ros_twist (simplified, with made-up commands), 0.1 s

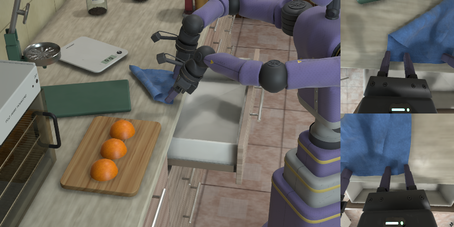R 404 -292 173, 27 -14 -95, -46 -89 0, 29. L 472 -175 174, 48 -34 -81, -58 -81 0, 30. Camera 995 1161 1114, -30 -76 -57, -92 38 -3

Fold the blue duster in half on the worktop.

right_twist: {linear: {x: 0.004, y: 0.002, z: -0.001}, angular: {x: 0.00, y: 0.00, z: 0.00}}
right_gripper: {position: 0.030}
left_twist: {linear: {x: 0.000, y: 0.000, z: 0.000}, angular: {x: 0.01, y: 0.03, z: -0.01}}
left_gripper: {position: 0.030}
